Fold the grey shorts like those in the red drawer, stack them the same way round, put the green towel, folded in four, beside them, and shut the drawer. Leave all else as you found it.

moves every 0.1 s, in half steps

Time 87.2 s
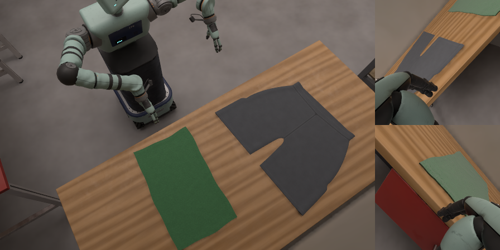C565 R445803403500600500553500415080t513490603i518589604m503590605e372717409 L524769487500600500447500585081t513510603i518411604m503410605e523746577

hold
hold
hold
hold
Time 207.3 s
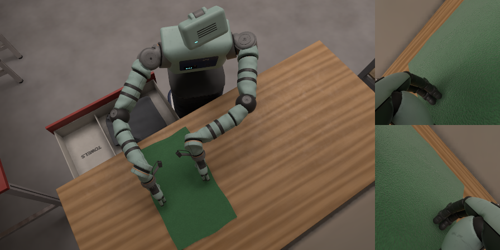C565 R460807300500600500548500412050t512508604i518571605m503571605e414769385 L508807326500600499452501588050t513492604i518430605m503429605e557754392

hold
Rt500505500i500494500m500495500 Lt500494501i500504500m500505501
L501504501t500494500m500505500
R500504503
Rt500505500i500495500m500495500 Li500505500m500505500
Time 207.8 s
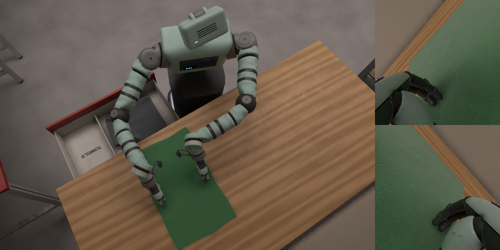C565 R460807300500600500548500412044t512510605i518567605m503567605e414769385 L508807326500600499452501588044t513489604i518432606m503432605e557754392

Ri500495500 Lt500496500i500505500m500505500
Rm500496500 Lt500496500
Rt501505500i500495500m500496500 Lt500496500i500505500m500505500
Ri500495500m500496500 Lt500495500i500506500m500505500
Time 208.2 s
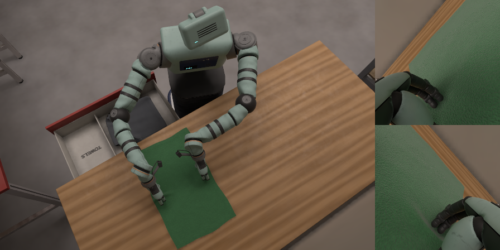C565 R460807300500600500548500412038t512512605i518563605m503563605e414769385 L508807326500600499452501588039t513487604i518435606m504436605e557754392

Rm500496501
Rt500505500i500495500m500496501 Lt500495500i500506500m500505500
Rt500505500i500495500m500496500 Li500507499
R501504501t500505500i500495500m500495500 Lt500495500m500504500
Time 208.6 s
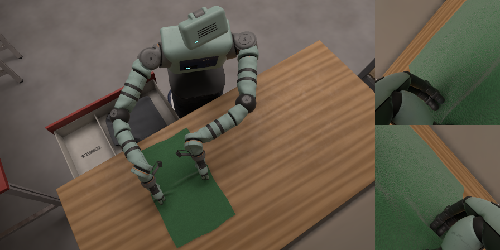C565 R460807300500600500548500412030t512515605i518558605m503558605e414769385 L508807326500600499452501588031t513484605i518440606m504441605e557754392

Rt500506500i500495500m500495500 Lt500495500i500506500m500504500
Rt500506500i500495500m500495500 Lt500495500m500504500
Rt500506500i500495500m500495500 Lt500494500i500504500m500504500
Rt500507500i500494500m500495500 Lt500494500i500506500m500504501
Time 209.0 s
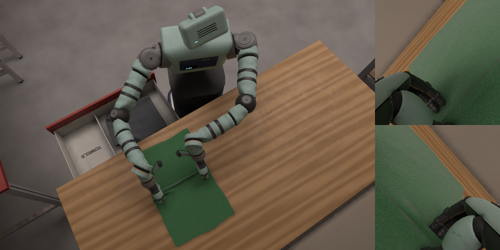C565 R460806300500600500548500412021t512519605i518553606m503553605e414769385 L508806326500600499452501588024t513481605i518444606m504446605e557754392

Rt500507500i500494500m500495500 Lt500494500i500507500m500504501
Rt501507499i500494500m500495500 Lt500493499m500505500
Rt501508499i500493500m500495500 Lt500493499i500507499m500506499
Rt500508499i500493499m500495500 Lt500493499i500508499m500506499
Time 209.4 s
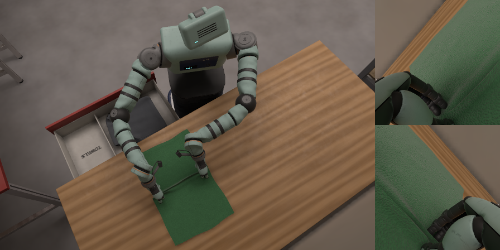C565 R460806300500600500548500412011t513524605i518547606m503548605e414769385 L508806326500600499452501588014t513477605i518450606m504450605e557754392

Ri500492499m500494500 Lm500505500
Rt500506500i500493498m500494500 Lt500498499i500501499m500505500
Rt500502499i500498499m500494499 Lm500505500
Rt500504499i500497499m500498499 Lm500506500
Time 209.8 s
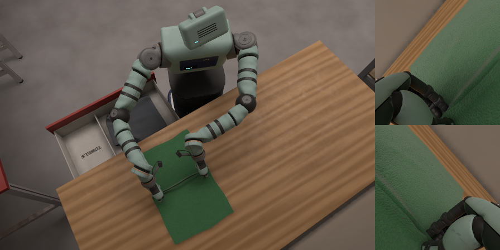C565 R460806300500600500548500412005t513526605i518544606m503543606e414769385 L508806326500600499452501588009t513476605i518454605m504455606e557754392

Rt501518494i498488496m501494497 Lt500491498i499504499m500502499
Rt503531486i497479490m501490494 Lt502478493i499513495m500505496
Rt505539479i497474485m501487492 Lt504466485i498520490m501509494
Lt504465482i498521488m501510494
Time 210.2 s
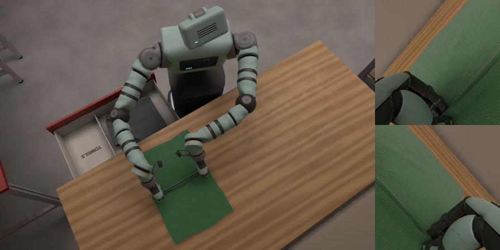C565 R460806300500600500548500412002t513528605i518543606m503542605e414769385 L508807326500600499452500588003t514472604i518457604m504457604e557754392

hold
Li497521488m498510494
Ri497474485m501487492 Lt504466481i497522488m498511494
hold
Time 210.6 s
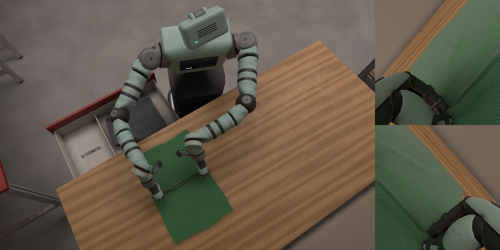C565 R460806300500600500548500412002t513528605i518543606m504542605e414769385 L508807326500600499452500588002t514472604i518457604m507457604e557754392

Rt505538479
Lt504465481i497523488m501511495
Lt504464481
Lt504464480i497524487m502510495
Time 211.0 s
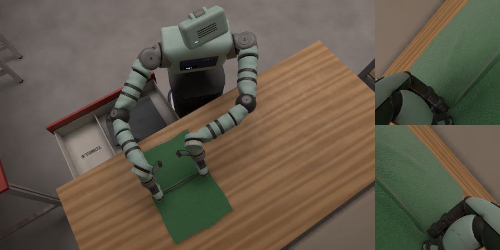C565 R460806300500600500548500412002t513528605i518543606m503542605e414769385 L508806326500600499452501588001t514473604i518458605m503460604e557754392

Lt504462480i497524487m502511494
hold
Li497524486
Lt504461479m501511494
Lt504460478
hold
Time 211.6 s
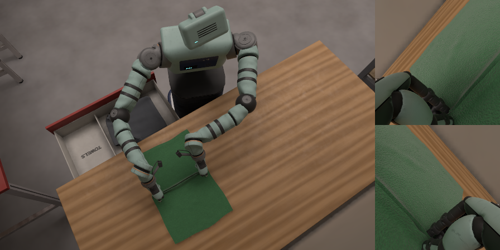C565 R460806300500600500548500412002t513528605i518543606m503542605e414769385 L508806326500600499452501588001t514473605i518459605m504461604e557754392

Li497524485m501511493
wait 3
R499498501 L500500503
R500490503 L500492503
R500478503 L501480504
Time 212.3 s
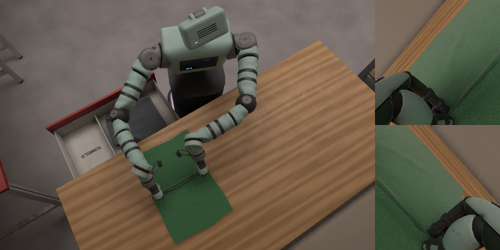C565 R460806300500600500548500412002t513528605i518543606m503542605e413769385 L508806326500600500452500588001t514473605i518459605m503461604e557754392

R500464503 L500466506
R500454506 L501454507
R501450507 L501450507
R501448504 L501450504
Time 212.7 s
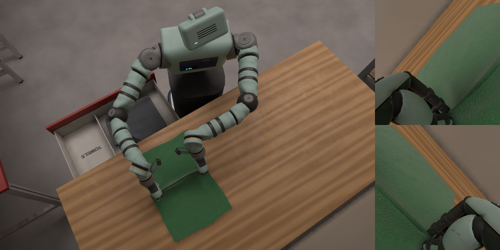C565 R460797301500600500548500412002t513528605i518543606m503542605e413765384 L508797327500600499452500588001t514473605i518459605m503461604e558749392

R501450504 L501452504
R501450504 L501450504
R501450504 L501450504
R501448504 L501450504
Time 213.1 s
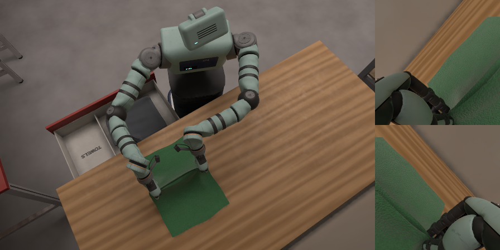C565 R460787301500600500548500412002t513528605i518543606m503542605e413760383 L508787327500600500452500588001t514473605i518459605m503461604e558744392

R501448504 L503450506
R501446504 L503446506
R501444504 L504444504
R501444504 L504444504
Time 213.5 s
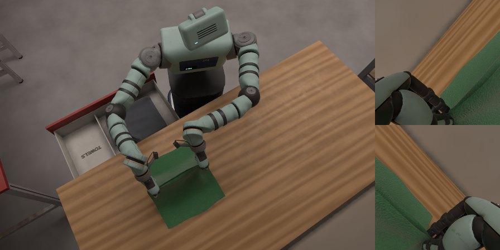C565 R460775301500600500548500412002t513528605i518543606m503542605e414754382 L508775327500600500452500588001t514473605i518459605m503461604e558738393

R503444506 L503444506
R503444506 L503444506
R503444506 L504444504500502500500
R506446506499502501500 L506446506
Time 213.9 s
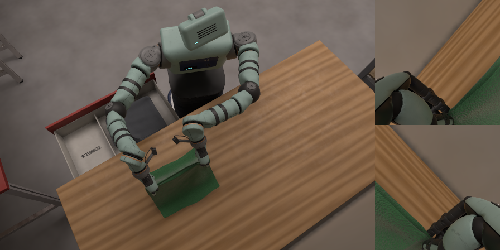C565 R460763302500600500548500412002t513528605i518543606m503542605e416748381 L508763327500600500453500588001t514473605i518459605m503461604e556731394

R506450506 L506450506
R504454507 L506456506
R504458507500502500500 L506460506500502500500
R504464507 L507464504
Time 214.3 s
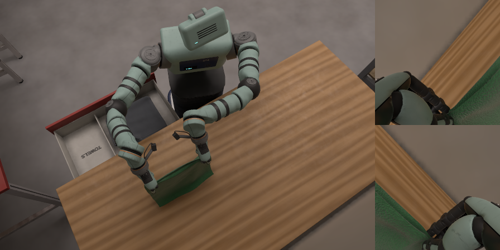C565 R461753302500600500546500411002t513528605i518543606m503542605e418742380 L509753328500600500454500589001t514473605i518459605m503461604e555726395

R509468508500502500500 L511470506500502500500
R519472515500504500500 L521472507500506500500e518486504
R527474524500508500500 L534474508500508500500
R536474529500512500500 L545476508500510500500
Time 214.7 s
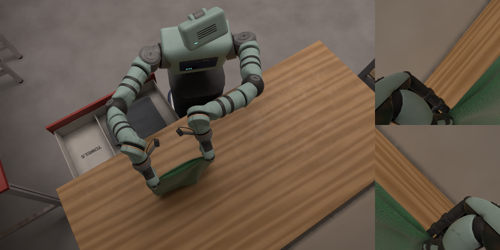C565 R464748305500600500543500410002t513528605i518543606m503542605e419739380 L513748328500600500457500590000t514473605i518459605m503461604e560723396

R541476532500512500500 L554478508500512500500
R546480531500512500500 L557480508500514500500
R548484528500514500500 L557484508500514500500
R547488524500512500500 L555490507500512500500
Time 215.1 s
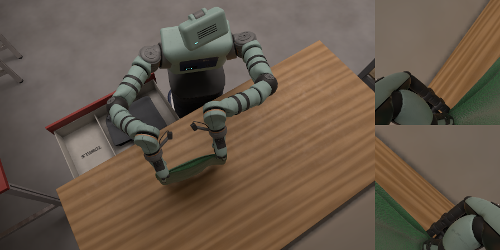C565 R474744311500600500534500406002t512528605i518543606m503542605e421736380 L525744329500600499466501594000t514473605i518459605m503461604e573723397

R545494519500510500500 L551494505501510501500
R543496517500510500500 L548496502503510500500
R541496515500510500500 L548496500501510499500
R543498514500510500500 L547498498500510500500
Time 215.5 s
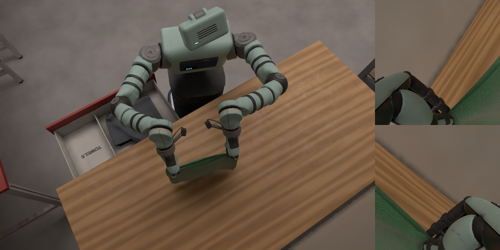C565 R484743314500600500526500403002t512528605i518543606m503542605e426734379 L536743329500600500474500597000t515473605i518458605m503461604e583725398

R544498512500510500500 L548500497500508500500
R544500512500508500500 L549502495500508500500
R541502512500508500500 L547502495500508500500
R537504511500508500500 L540502494500508500500
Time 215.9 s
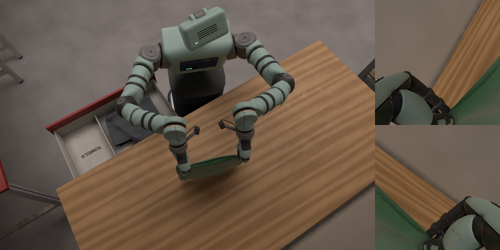C565 R493744316499600500519500402002t512528605i518543606m503542605e433732377 L547744328500600500481500598000t515473605i518458605m503461604e591728400

R533502510499506499500 L534504494500506500500
R524502507 L525502497500504500500
R516502507500502500500 L518500498500504500500
R507500504 L508500500
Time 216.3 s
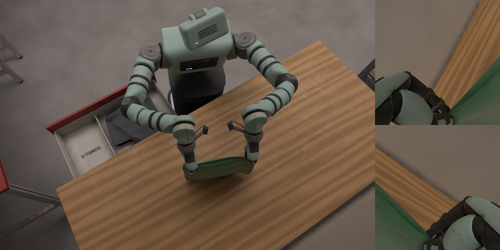C565 R499745318500600500516500401002t512528605i518543606m503542605e437731377 L553745326500600500485500599000t515473605i518458605m503462604e595730401

L501498501
R499496504
hold
hold
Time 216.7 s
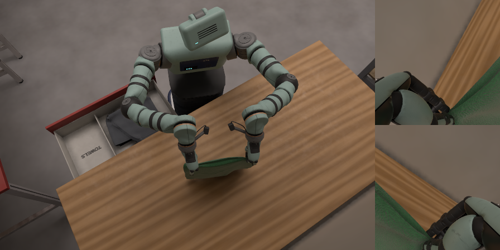C565 R499746318500600500516500401002t512528605i518543606m503542605e437731377 L553746326500600500485500599000t515473605i518458605m503462604e595730401

hold
hold
hold
hold
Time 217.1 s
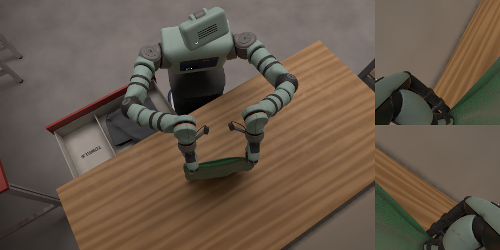C565 R499746318500600500516500401002t512528605i518543606m503542605e437731377 L553746326500600500485500599000t515473605i518458605m503462604e595730401

hold
hold
hold
hold
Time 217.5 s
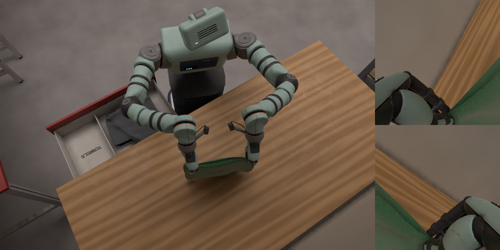C565 R499746318500600500516500401002t512528605i518543606m503542605e437731377 L553746326500600500485500599000t515473605i518458605m503462604e595730401

hold
hold
hold
hold
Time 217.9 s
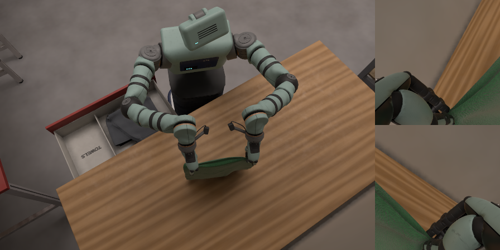C565 R499746318500600500516500401002t512528605i518543606m503542605e437731377 L553746326500600500485500599000t515473605i518458605m503462604e595730401

hold
hold
hold
hold
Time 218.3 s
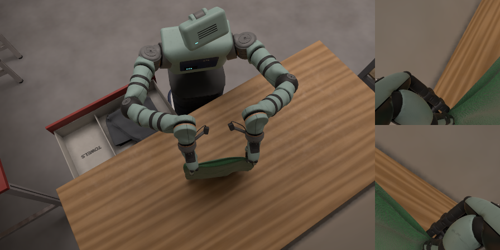C565 R499746318500600500516500401002t512528605i518543606m503542605e437731377 L553746326500600500485500599000t515473605i518458605m503462604e595730401

hold
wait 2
R500502506 L500502506
R499510507 L499510510
R497516511 L499516513
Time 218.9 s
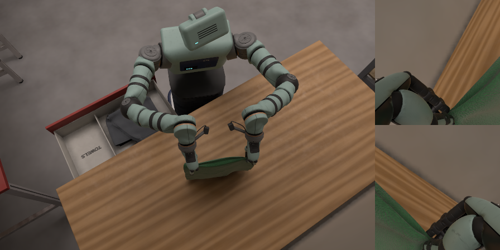C565 R499747318500600500516500401002t512528605i518543606m503542605e436732377 L553747326500600500485500599000t515473605i518458605m503462604e596731402

R497520517 L499520516
R497522523 L497522523
R495522528 L495522528
R492518534 L495520534
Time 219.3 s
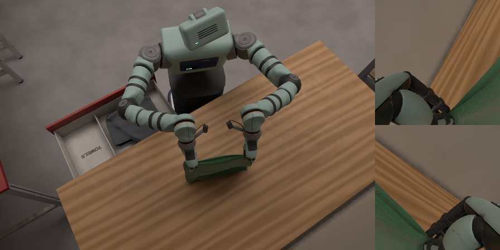C565 R499753322500600500516500401002t512528605i518543606m503542605e432735377 L552753331500600500485500599000t515473605i518458605m503462604e600734403

R493516538 L493516538
R495516540 L495514540i497525485
R495516540 L495516540
R495516537 L495518537
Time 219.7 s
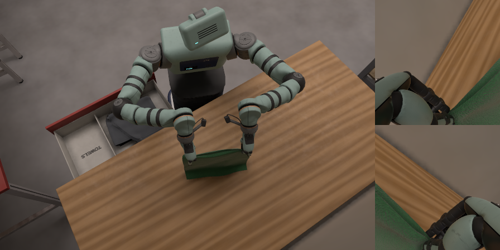C565 R497757331500600499516499401002t512528605i518543606m503542605e426736378 L551757339500600499485501599000t515473605i518458605m503462604e605735406

R495518534 L495518534
R495522534 L495520534
R495522534 L495522534
R495522534 L495522534
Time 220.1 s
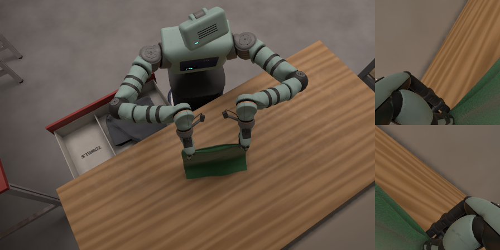C565 R496762338500600499516499401002t512528605i518543606m503542605e422737379 L550762346500600499485501599000t515473605i518458605m503462604e608736409

R495522534 L495522534
R495522531 L496524533
R495524531 L496524533
R496524533 L495524531
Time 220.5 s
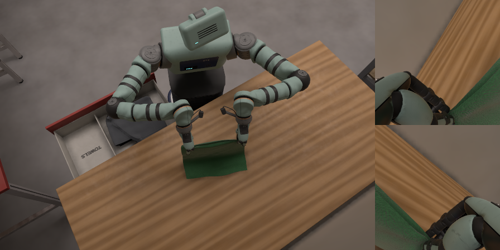C565 R495768345500600500516500401002t512528605i518543606m503542605e419739380 L549768353500600500485500599000t515473605i518458605m503462604e611737411

R495524531 L495524531
R495524531 L495524531e510520504
R496524533 L495524531
R495524531 L495524531
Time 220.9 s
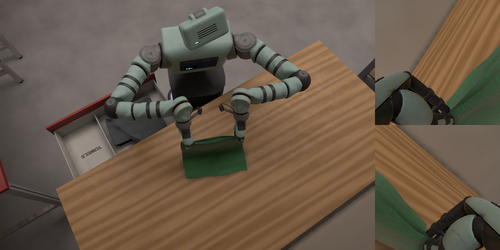C565 R494774351500600500516500401002t512528605i518543606m503542605e416740381 L548775360500600500485500599000t515473605i518458605m503462604e613740412

R495524531 L496524533
R496526530503502500500 L495524531503500500500
R496526530504500501500 L496526530504500501500
R496526530504500501500 L496526530504500501500
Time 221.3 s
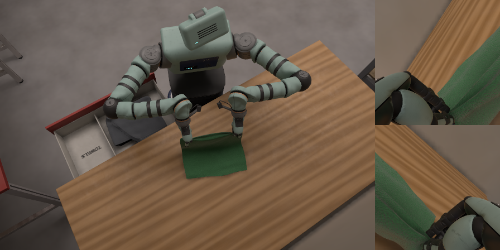C565 R493781358500600501515501401002t512528605i518543606m503542605e415742382 L547781366500600501485499599000t515473605i518458605m503462604e615742413

R496526530506500500500 L496526530506500500500
R496526530506500500500 L495526528506500500500
R495526528506500500500 L495526528507500501500
R495526528507500501500 L496526530507500501500
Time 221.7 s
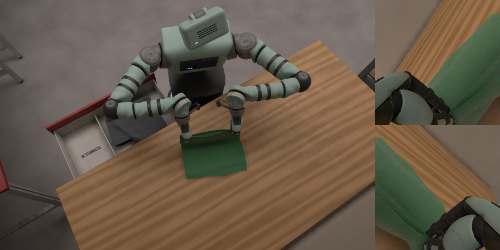C565 R492788364500600505515505401002t512528605i518543606m503542605e414745382 L546788372499600505485495599000t515473605i518458605m503462604e615744413

R496526530507500501500 L496526530507500501500
R497524531507500501500 L496524530507500501500m501511493
R495524531507500501500 L496524530507500501500
R495524531507500501500m502487493 L495524531507500501500
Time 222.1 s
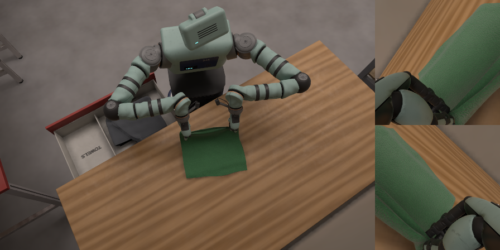C565 R491793370499600509515510402002t512528605i518543606m503542605e414747382 L545793378498600509485491598000t515473605i518458605m504462604e616746414

R495522531507500501500 L495522531507500501500
R495522531507500501500 L495522531508500500500
R495522531509500503500t506539478m502487492 L495522531508500500500
R496520530510500501500 L495518528509502503500
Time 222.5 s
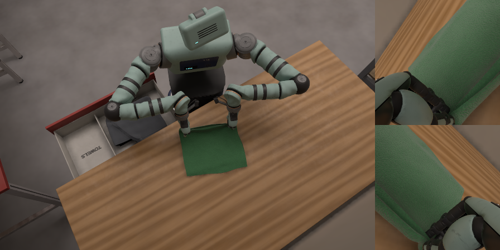C565 R490800377497599516515516402001t512528605i518542606m503542605e414749382 L544800386498599516485484598000t515473605i518459605m504462604e615749413

R496516524507500501500 L496516524509502503500t503460478
R497510517506500500500 L497510520506500500500
R499506513504500501500 L497506514504500499500
R499500510 L497502509503500500500
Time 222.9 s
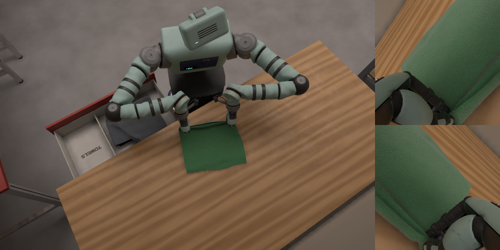C565 R490803381497598520515520403001t512528605i518542606m503542605e414750382 L543803390497598520485480597000t515473605i518459605m504462604e615750413

hold
hold
hold
Rt505535482i497478488m501491494 Lt502465482i498520489m500507496
Rt502513495i500499498m500508500 Lt499486495i500500499m499489501
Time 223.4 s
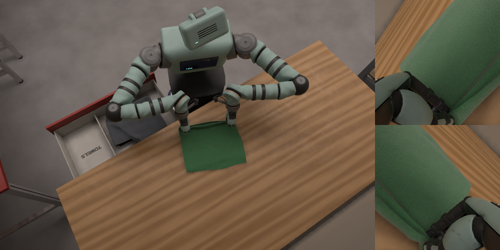C565 R490803382496598520515521403002t512528605i518542606m504542605e414750382 L543803390497598521485479597000t515473605i518459605m504462604e615750413

Rt501486500i500524501m500526501 Lt498514500i500475502m499472503
Rt501475500i500532500m499528501 Lt497524499i500465500m499469501
Rt501470499i499532498m499524499 Lt497530499i499468498m499475500
Rt500482499i499517498m500514498 Lt499518499i500484498m500484498
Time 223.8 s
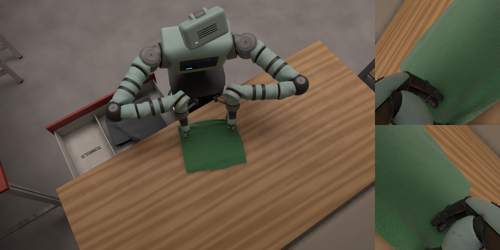C565 R490803382496598520515521403048t513509605i518571606m503569606e414750382 L543803390497598521485479597048t513491605i518428606m504432606e615750413

Rt500494499i500505499m500507499 Lt500507500i500496499m500492499
Lt500501500
Lt500499500
hold
R499494501 L500492503
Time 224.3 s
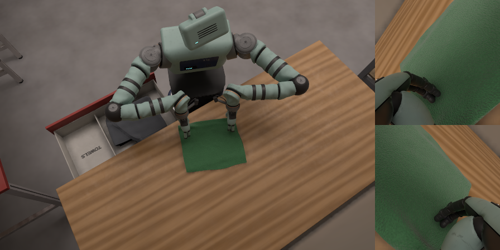C565 R489803382496598520515521403060t513503604i518576605m503576605e414750382 L543803390497598521485479597060t513497604i518424605m504425605e615750413

R499484501 L500482503
R501472501 L500472500
R501462501e499484501 L500462500e501484501
R500458500 L500460500
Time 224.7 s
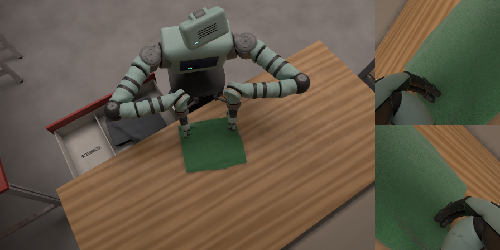C565 R490798382496598520515521403060t513503604i518576605m503576605e414747382 L543798390497598521485479597060t513497604i518424605m504424605e615747414

R500462500 L500462500
R501472496500498500500 L499470499500502500500
R503482491500494500500 L499482499499506501500
R507488484499490499500 L496490499497510500500
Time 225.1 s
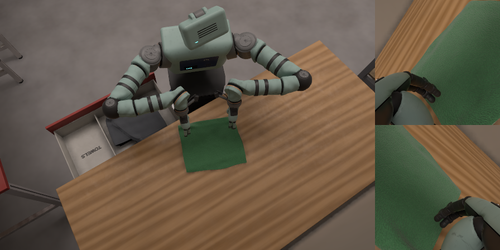C565 R490792381496598520516521404060t513503604i518576605m503576605e414743382 L543792389497598520487479597060t513497604i518424605m504424605e616743414

R511490477497484497500 L494490497497516500500
R512492473496478499500 L494490497497522500500
R514492469496474499500 L494492497494526500500
R518494464494470497500 L491494497494530500500
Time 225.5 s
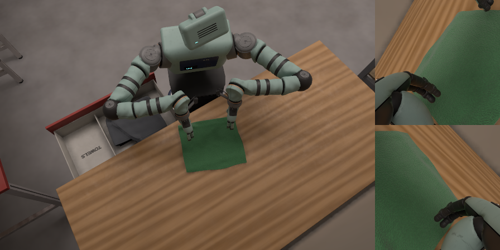C565 R493790374494598518532519407060t513503604i518576605m503576605e413747382 L542791388500598518503482598060t513497604i518424605m504424605e617745415

R518494462494468497500 L491494497496532501500
R519494460494468497500 L491494497496534501500
R521494462494466497500 L490494496493534501500
R521496464494464497500 L489494497493534501500
